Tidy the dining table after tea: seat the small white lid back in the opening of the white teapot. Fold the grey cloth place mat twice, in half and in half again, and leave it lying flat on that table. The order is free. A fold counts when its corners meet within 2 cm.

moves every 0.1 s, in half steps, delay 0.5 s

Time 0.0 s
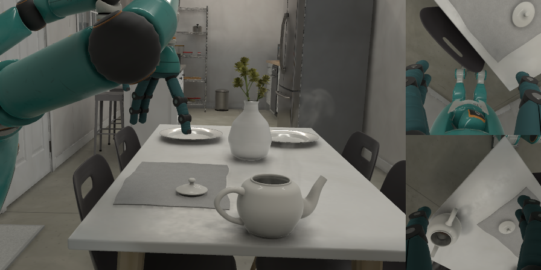C512 R480541470500600500430500572126t500425646i512574647m488574647e474506398 L439531552499600500569501428126t500575645i512426647m488426647e377485590

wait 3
R502500499
R505498497502500499500
R507498497
R506498495502500499500
R508498494502500499500
R511496495504500498500e499510494
R513496494
R514498491504498498500
R514498491504498498500e495510489
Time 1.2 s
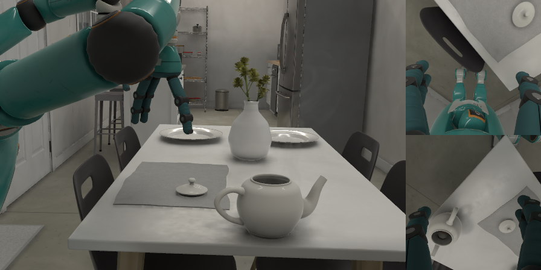C512 R481541469500600501430499572126t500425646i512574647m488574647e474506398 L439531552499600500569501428126t500575645i512426647m488426647e377485590

R514496491504500500500e498514490
R517498490504498500500e498516490
R519500489506498499500e497518488
R517500490506498499500e497518488
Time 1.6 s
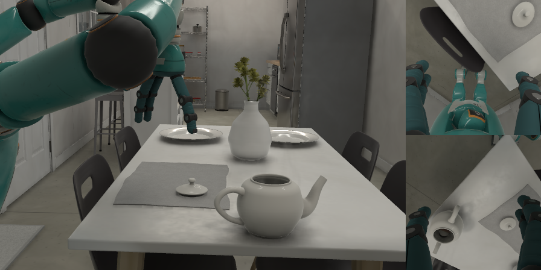C512 R483540468501600503430498572126t500425646i512574647m488574647e473508396 L439531552499600500569501428126t500575645i512426647m488426647e377485590

R517500490506498499500e498518492
R519502489506498499500e497522488
R522504490509496500500e498524492
R523506492509496500500e501528493
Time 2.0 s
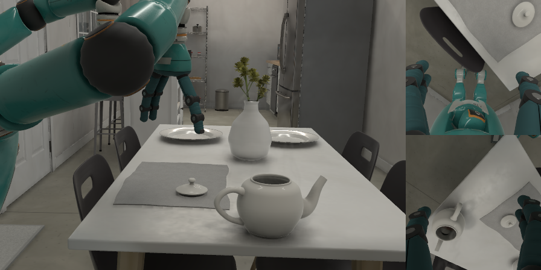C512 R487540466501600507429496571126t500425646i512574647m488574647e472510394 L439531552499600500569501428126t500575645i512426647m488426647e377485590

R522508494510494502500e505532497
R521510497510494502500e505534497
R521512499510494502500e506536499
R521512501510492502500e507536501
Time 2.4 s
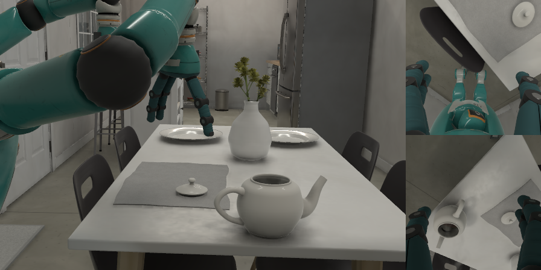C512 R491540464502599512428493569126t500425646i512574647m488574647e472515392 L439531552499600500569501428126t500575645i512426647m488426647e377485590

R520514504510490502500e512542506
R520516508511488504500e513540509
R520518515512486503500e515540513
R520520519512486503500e518542518 Le501506502
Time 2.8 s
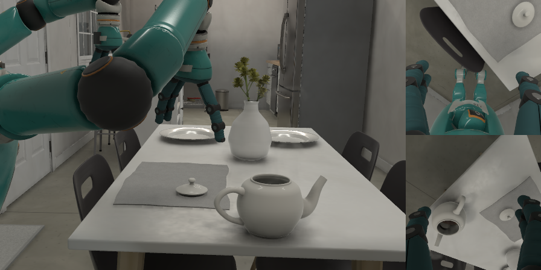C512 R495542463500598519426487566126t500425646i512574647m488574647e472521391 L439531552499600500569501428126t500575645i512426647m488426647e377485590

R518518525511484504500e520542524
R516518530510482502500e523538531
R515520537512480501500e522540532
R512518543512478501500e524536537
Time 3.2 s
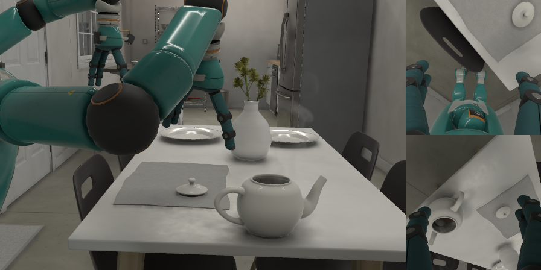C512 R500545464496596527421480559126t500425646i512574647m488574647e475530392 L439531552499600500569501428126t500575645i512426647m488426647e377485590

R510516549509478500500e528530544
R507514552509476500500e527530547
R503508558509474500500e527524553
R501506564508472498500e529516557
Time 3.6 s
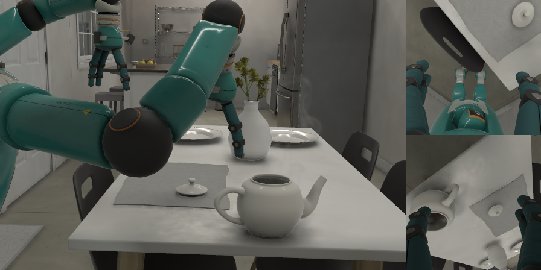C512 R504549469490594534416474547126t500425646i512574647m488574647e479538397 L439531552499600500569501428126t500575645i512426647m488426647e377485590

R499504567509468496500e528512560
R493502570509464496500e527506562
R490498571508462494500
R487496570507458492500
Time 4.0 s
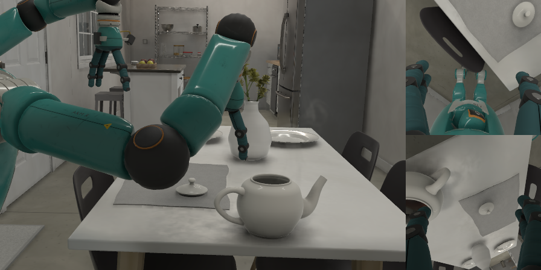C512 R506552479482591538409470529126t500425646i512574647m488574647e485545407 L439531552499600500569501428126t500575645i512426647m488426647e377485590

R486492569506456490500e522482565
R483490568506454490500e519472559
R482488564506454490500e517468559
R480488560506454488500e514470562
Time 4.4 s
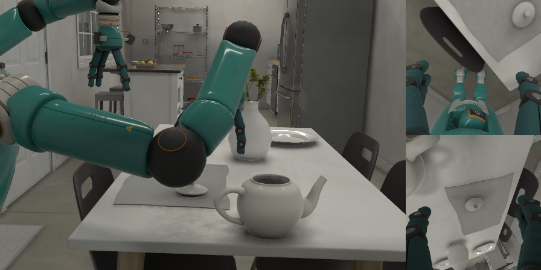C512 R505553494475589538404471505126t500425646i512574647m488574647e491547420 L439531552499600500569501428126t500575645i512426647m488426647e377485590

R481486558505454487500e510464555
R481484553503456488500e508460554
R481480549503458488500e505458553
R484478545502460486500e502452546
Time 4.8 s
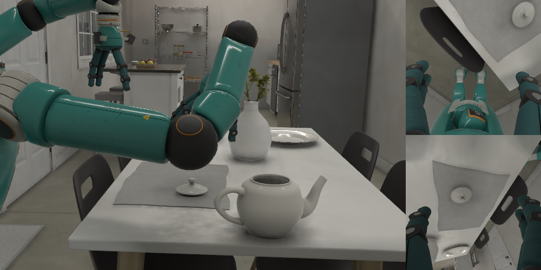C512 R502552509468589533407477471126t500425646i512574647m488574647e496544434 L439531552499600500569501428126t500575645i512426647m488426647e377485590

R486480540502462486500e500448542
R488478536502464486500e497452541
R489476532500466487500e495454540
R491474528499468485500e493448532
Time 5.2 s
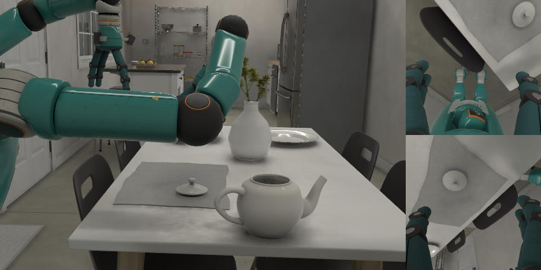C512 R497549521466591524421486440126t500425646i512574647m488574647e498536447 L439531552499600500569501428126t500575645i512426647m488426647e377485590

R494474525499470485500e491448528 Le501504502
R497474521498472486500e488452526
R498472519498474487500e487450524
R498474514498476487500e487456519
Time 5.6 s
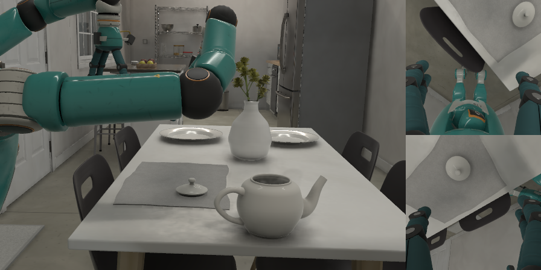C512 R494545530470594515441495420126t500425646i512574647m488574647e498526457 L439531552499600500569501428126t500575645i512426647m488426647e377485590

R499474512498480487500e486458513
R501474511498482487500e485458511
R502474508498482487500e486462513
R503474505497484488500e485466511
